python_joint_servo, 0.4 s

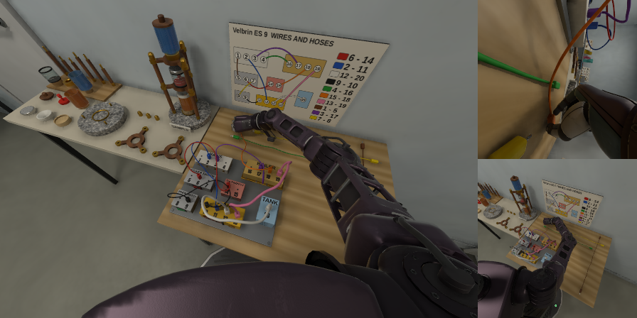R joints 55 22 -67 49 116 -36 -132, 654 -48 13, 73 18 -66, -24 97 0, 8, tips 13 25 104, 13 54 105, 6 37 62, -8 34 55, -18 32 50. Torso joints 652. Base. Head -5 57. Camera 121 -8 579, 54 -4 -84, -8 -100 0
arm.servo_j([0.957, 0.379, -1.165, 0.854, 2.020, -0.620, -2.310])
arm.gripper.move(0.008)
arm.move_thumb(0.013, 0.025, 0.104)
arm.move_index(0.013, 0.054, 0.105)
arm.move_middle(0.006, 0.037, 0.062)
arm.move_ring(-0.008, 0.034, 0.055)
arm.move_little(-0.018, 0.032, 0.050)
torso.move(0.652)
base.move(0.000, 0.000, 0.000)
head.move(-0.084, 0.999)

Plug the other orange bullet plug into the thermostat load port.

arm.gripper.move(0.000)
arm.move_thumb(0.013, 0.031, 0.104)
arm.move_index(0.014, 0.046, 0.105)
arm.move_middle(0.006, 0.037, 0.061)
arm.move_ring(-0.008, 0.034, 0.054)
arm.move_little(-0.017, 0.032, 0.050)
base.move(0.000, 0.000, 0.001)
head.move(-0.086, 0.999)
